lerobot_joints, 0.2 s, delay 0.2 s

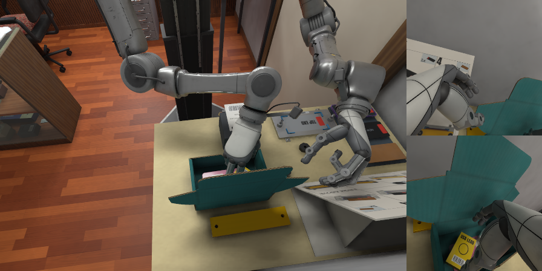R joints 36 0 -55 82 -10 -105 111, 611 32 900, 14 10 -98, 65 -76 2, 93, tips 10 -3 134, 26 106 135, 7 106 135, -11 44 67. L joints 16 30 -22 105 37 -38 57, 681 164 992, 23 -77 -59, -97 -17 -15, 42, tips 14 -22 134, 26 -80 135, 7 -80 135, -11 -44 71. Torso joints 850. Base. Camera 810 -116 1423, -54 10 -84, 22 98 -2
{"right_j1.pos": 35.6, "right_j2.pos": -0.2, "right_j3.pos": -55.3, "right_j4.pos": 81.8, "right_j5.pos": -10.1, "right_j6.pos": -105.2, "right_j7.pos": 110.9, "right_grip.pos": 90, "right_thumb_x.pos": 9.8, "right_thumb_y.pos": -3.3, "right_thumb_z.pos": 133.9, "right_index_x.pos": 26.0, "right_index_y.pos": 106.2, "right_index_z.pos": 135.4, "right_middle_x.pos": 7.0, "right_middle_y.pos": 105.9, "right_middle_z.pos": 135.1, "right_ring_x.pos": -10.8, "right_ring_y.pos": 43.6, "right_ring_z.pos": 67.5, "left_j1.pos": 15.9, "left_j2.pos": 30.4, "left_j3.pos": -22.0, "left_j4.pos": 105.4, "left_j5.pos": 37.4, "left_j6.pos": -38.3, "left_j7.pos": 56.6, "left_grip.pos": 41, "left_thumb_x.pos": 13.8, "left_thumb_y.pos": -21.7, "left_thumb_z.pos": 134.3, "left_index_x.pos": 25.7, "left_index_y.pos": -80.4, "left_index_z.pos": 135.5, "left_middle_x.pos": 6.9, "left_middle_y.pos": -80.1, "left_middle_z.pos": 135.2, "left_ring_x.pos": -11.2, "left_ring_y.pos": -43.9, "left_ring_z.pos": 71.0, "t1.pos": 849.8, "forward.pos": 0.0, "left.pos": 0.0, "turn_left.pos": 0.0}

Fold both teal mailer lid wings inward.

{"right_j1.pos": 36.3, "right_j2.pos": -0.4, "right_j3.pos": -54.5, "right_j4.pos": 82.9, "right_j5.pos": -10.0, "right_j6.pos": -106.9, "right_j7.pos": 109.8, "right_grip.pos": 90, "right_thumb_x.pos": 9.5, "right_thumb_y.pos": -3.7, "right_thumb_z.pos": 133.9, "right_index_x.pos": 25.9, "right_index_y.pos": 105.9, "right_index_z.pos": 135.4, "right_middle_x.pos": 6.6, "right_middle_y.pos": 105.9, "right_middle_z.pos": 135.1, "right_ring_x.pos": -10.8, "right_ring_y.pos": 43.9, "right_ring_z.pos": 70.4, "left_j1.pos": 15.9, "left_j2.pos": 30.4, "left_j3.pos": -22.0, "left_j4.pos": 105.4, "left_j5.pos": 37.4, "left_j6.pos": -38.4, "left_j7.pos": 56.7, "left_grip.pos": 41, "left_thumb_x.pos": 13.8, "left_thumb_y.pos": -22.0, "left_thumb_z.pos": 134.3, "left_index_x.pos": 25.7, "left_index_y.pos": -80.0, "left_index_z.pos": 135.5, "left_middle_x.pos": 6.9, "left_middle_y.pos": -79.7, "left_middle_z.pos": 135.1, "left_ring_x.pos": -11.3, "left_ring_y.pos": -43.9, "left_ring_z.pos": 71.1, "t1.pos": 849.5, "forward.pos": 0.0, "left.pos": 0.1, "turn_left.pos": 0.0}
